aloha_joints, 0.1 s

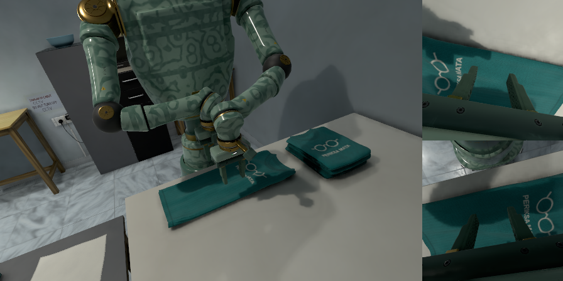R joints 43 16 -90 105 74 -108 124, 259 -14 846, 0 0 -100, -1 100 0, 50. L joints 48 5 -77 74 77 -102 -82, 395 -10 843, -2 0 -100, 0 -100 0, 50. Torso joints 439. Base. Camera 878 -210 1311, -81 25 -53, 37 92 -14
[0.835, 0.091, -1.349, 1.299, 1.347, -1.779, -1.434, 0.46, 0.743, 0.280, -1.571, 1.827, 1.292, -1.892, 2.156, 0.45, 0.439, 0.000, 0.000, 0.000]

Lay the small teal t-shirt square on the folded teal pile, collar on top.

[0.837, 0.092, -1.351, 1.299, 1.348, -1.778, -1.432, 0.46, 0.742, 0.281, -1.570, 1.830, 1.291, -1.894, 2.157, 0.45, 0.436, 0.000, 0.000, 0.000]
